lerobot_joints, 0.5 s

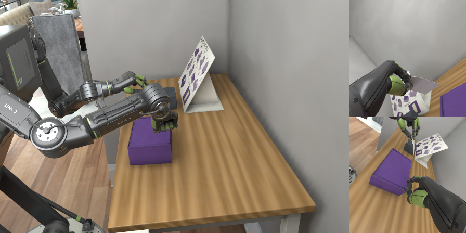R joints 59 28 -44 66 83 -82 -55, 570 -159 140, -1 0 -100, 19 98 -1, 0, tips 32 78 94, 29 110 121, 6 40 64, -10 38 59, -22 37 55. L joints 9 7 -39 118 -64 -65 45, 510 119 207, 75 36 -56, -60 -1 -80, 0, tips 15 -40 124, 24 -50 126, 6 -51 125, -10 -42 56, -22 -42 51. Torso joints 458. Base. Camera 621 -1114 701, 0 89 -45, 100 -3 -6
{"right_j1.pos": 59.3, "right_j2.pos": 28.5, "right_j3.pos": -44.4, "right_j4.pos": 66.4, "right_j5.pos": 83.2, "right_j6.pos": -82.4, "right_j7.pos": -55.2, "right_grip.pos": 0, "right_thumb_x.pos": 32.5, "right_thumb_y.pos": 78.0, "right_thumb_z.pos": 94.2, "right_index_x.pos": 28.7, "right_index_y.pos": 109.8, "right_index_z.pos": 121.2, "right_middle_x.pos": 5.8, "right_middle_y.pos": 40.0, "right_middle_z.pos": 64.1, "right_ring_x.pos": -9.9, "right_ring_y.pos": 37.9, "right_ring_z.pos": 58.9, "right_little_x.pos": -22.1, "right_little_y.pos": 37.2, "right_little_z.pos": 54.9, "left_j1.pos": 9.5, "left_j2.pos": 7.4, "left_j3.pos": -39.4, "left_j4.pos": 118.2, "left_j5.pos": -63.6, "left_j6.pos": -65.2, "left_j7.pos": 45.3, "left_grip.pos": 0, "left_thumb_x.pos": 14.8, "left_thumb_y.pos": -39.8, "left_thumb_z.pos": 124.0, "left_index_x.pos": 23.6, "left_index_y.pos": -50.1, "left_index_z.pos": 125.6, "left_middle_x.pos": 6.0, "left_middle_y.pos": -51.1, "left_middle_z.pos": 124.7, "left_ring_x.pos": -10.4, "left_ring_y.pos": -42.5, "left_ring_z.pos": 56.3, "left_little_x.pos": -21.8, "left_little_y.pos": -41.7, "left_little_z.pos": 51.4, "t1.pos": 458.1, "forward.pos": 0.0, "left.pos": 0.0, "turn_left.pos": 0.0}

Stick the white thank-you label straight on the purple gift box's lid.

{"right_j1.pos": 59.2, "right_j2.pos": 28.5, "right_j3.pos": -44.4, "right_j4.pos": 66.5, "right_j5.pos": 83.2, "right_j6.pos": -82.4, "right_j7.pos": -55.2, "right_grip.pos": 0, "right_thumb_x.pos": 33.1, "right_thumb_y.pos": 78.3, "right_thumb_z.pos": 94.6, "right_index_x.pos": 27.9, "right_index_y.pos": 110.1, "right_index_z.pos": 121.3, "right_middle_x.pos": 5.8, "right_middle_y.pos": 39.6, "right_middle_z.pos": 64.1, "right_ring_x.pos": -9.9, "right_ring_y.pos": 38.0, "right_ring_z.pos": 58.9, "right_little_x.pos": -21.7, "right_little_y.pos": 37.0, "right_little_z.pos": 55.4, "left_j1.pos": 18.9, "left_j2.pos": -1.9, "left_j3.pos": -55.9, "left_j4.pos": 103.5, "left_j5.pos": -72.0, "left_j6.pos": -76.7, "left_j7.pos": 53.4, "left_grip.pos": 0, "left_thumb_x.pos": 15.9, "left_thumb_y.pos": -52.1, "left_thumb_z.pos": 119.8, "left_index_x.pos": 21.1, "left_index_y.pos": -41.5, "left_index_z.pos": 122.1, "left_middle_x.pos": 5.3, "left_middle_y.pos": -45.6, "left_middle_z.pos": 122.4, "left_ring_x.pos": -10.6, "left_ring_y.pos": -42.7, "left_ring_z.pos": 56.0, "left_little_x.pos": -21.2, "left_little_y.pos": -40.8, "left_little_z.pos": 52.1, "t1.pos": 458.5, "forward.pos": 0.1, "left.pos": -0.2, "turn_left.pos": 0.0}
